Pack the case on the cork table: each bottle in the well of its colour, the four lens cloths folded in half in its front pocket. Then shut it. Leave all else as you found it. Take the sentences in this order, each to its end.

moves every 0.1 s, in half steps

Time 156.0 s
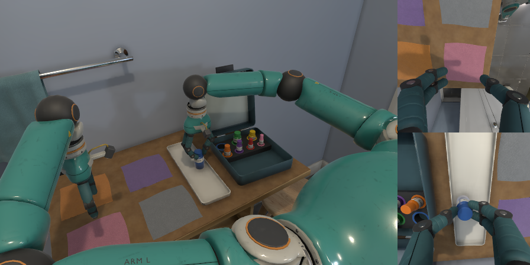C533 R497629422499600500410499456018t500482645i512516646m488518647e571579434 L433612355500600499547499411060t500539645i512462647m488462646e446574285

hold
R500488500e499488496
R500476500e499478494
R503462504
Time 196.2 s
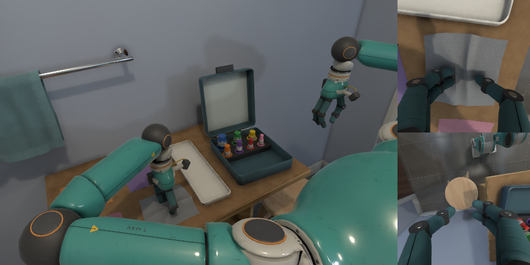C533 R606612435500600500408500460031t500476646i512523647m488523646e678572421 L472643379500600501548501412038t500529644i512473646m488475646e441586311

hold
Lt500494499i500504500m500503500
L498508502
Lt500494499i500503500m500502500
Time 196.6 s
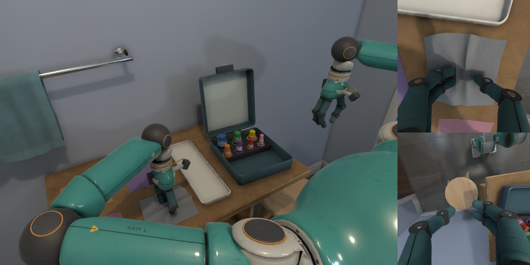C533 R606612435500600500408500460031t500476646i512523647m488523646e678572421 L473643379500600501548501412033t500526644i512476646m488478645e441586311

Lt500494499i500503500m500502500
Li500503500m500502500
Li500504500
Lt500496500m500502500
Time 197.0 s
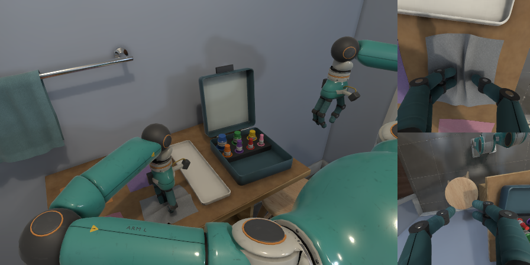C533 R606612435500600500408500460031t500476646i512523647m488523646e678572421 L472643379500600501548501412027t500523644i512478646m488479645e441586311

hold
Lt500498500
Lt500499500
Li500502500
L498506500t500501501m500499501
L498506502i500501500
L497506505
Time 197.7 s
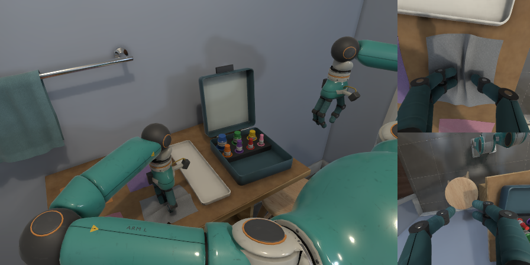C533 R606612435500600500408500460031t500476646i512523647m488523646e678572421 L472643379500600501548501412026t500522645i512479646m488480646e441586311

L497504505
L497504505m500498500
L497506505t500498501i500501501m500499501
L497506506t500497499i500501500m500501500
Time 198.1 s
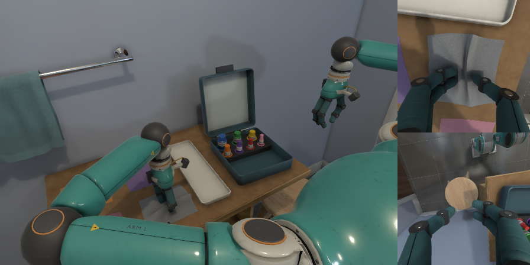C533 R606612435500600500408500460031t500476646i512523647m488523646e678572421 L472643380500600501548500412028t500524646i512479646m488479646e442586312

L495504507t500493498i500503499m500505499
Lt500492498i500504499m500505499
L499504504m500504499
L499502504t500496499i500503499
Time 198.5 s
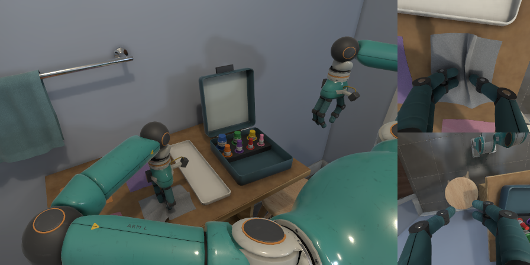C533 R606612435500600500408500460031t500476646i512523647m488523646e678572421 L471643381500600501548501412018t500518644i512482645m488484645e442586313

Li500503500m500503500
L499504504t500497500
L499504504t500498500m500502500
Lt500497500i500502500m500502500
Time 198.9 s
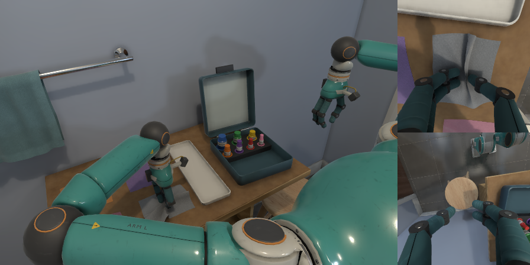C533 R606612435500600500408500460031t500476646i512523647m488523646e678572421 L471643382500600501548501412013t500516644i512485645m488487645e442587313

hold
Lm500502500
L498504502t500497499i500502500m500502500
hold
Lt500496499
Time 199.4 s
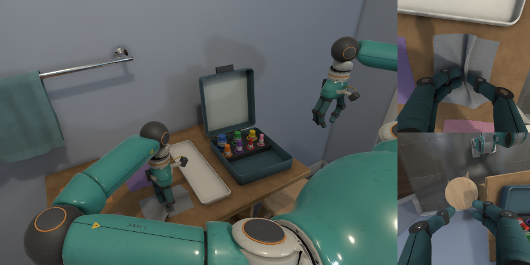C533 R606612435500600500408500460031t500476646i512523647m488523646e678572421 L471643382500600501547501412008t500514643i512488645m488490645e442587313

L498502502i500501500m500501500
L498502502
L498502502t500498500i500501500m500501500
L496502503
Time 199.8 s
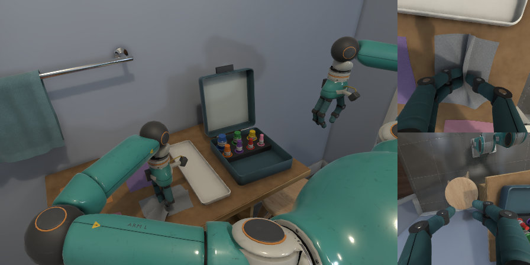C533 R606612435500600500408500460031t500476646i512523647m488523646e678572421 L470643383500600501548501412004t500511643i512490645m488491644e442587314

L497502505
Li500501500m500501500
L499504504
Lt500498500
L498502502
hold
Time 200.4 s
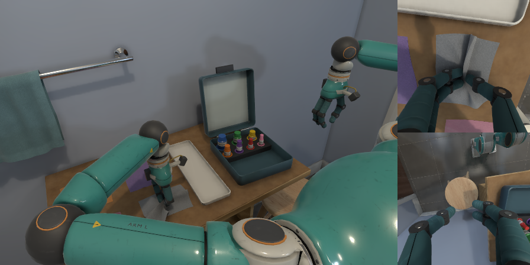C533 R606612435500600500408500460031t500476646i512523647m488523646e678572421 L470643383500600501548501412002t500511644i512491644m488493644e442587314

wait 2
L500500500
L498498502
L498496502i500501500m500501500
L500494500t500499500
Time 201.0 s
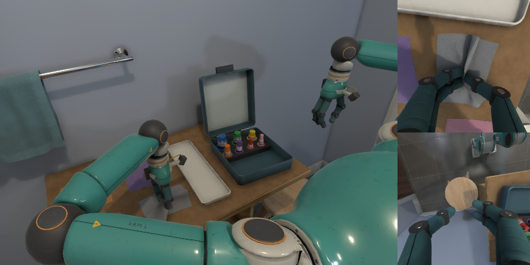C533 R606612435500600500408500460031t500476646i512523647m488523646e678572421 L470643383500600501548501412000t500509643i512491644m488493644e442587314

L500490500
L500488500t500499500
L500488500i500501500m500501500
L500486500
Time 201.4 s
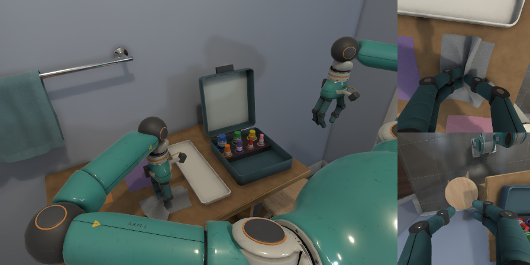C533 R606612435500600500408500460031t500476646i512523647m488523646e678572421 L470640383500600501548501412000t500509643i512492645m488494644e442586314

L500486500t500499499
L500486500i500501500m500501500
L500484500t500499500
L500484500
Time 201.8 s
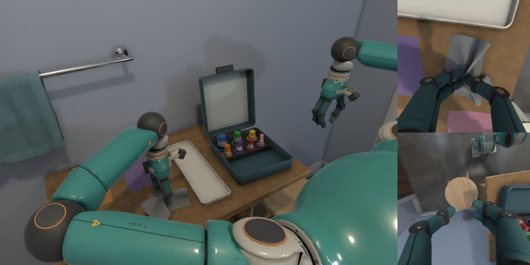C533 R606612435500600500408500460031t500476646i512523647m488523646e678572421 L470637383500600501548501412000t500508643i512492645m488494645e442585314

L500486500
L500488500t500499500i500501500m500501500
hold
hold
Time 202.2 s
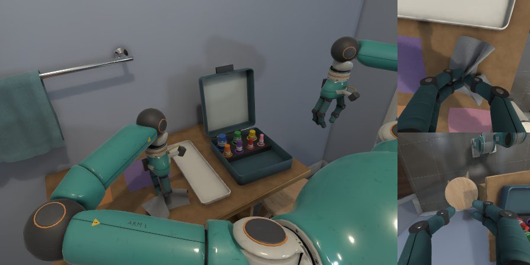C533 R606612435500600500408500460031t500476646i512523647m488523646e678572421 L470635383500600501548501412000t500507644i512492645m488494645e442584314

Lt500498500
Lm500502500
Li500502500
L500504500t500498499
L502510498i500503500m500503499
L503516495t500497499
